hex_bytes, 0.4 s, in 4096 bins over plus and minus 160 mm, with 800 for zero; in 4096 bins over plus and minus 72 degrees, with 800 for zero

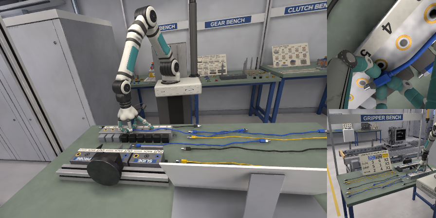R -225 428 704, 0 100 0, -37 0 -93, 15, tips 0 -15 133, 113 -37 129, 9 12 133, -9 13 133, -113 -36 129. Base. Camera 473, -4 41 91, 99 11 0

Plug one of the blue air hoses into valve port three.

800800800800800800FFF8008337BE7B281B8427E37D37C381C7D27C384C81483A800800800
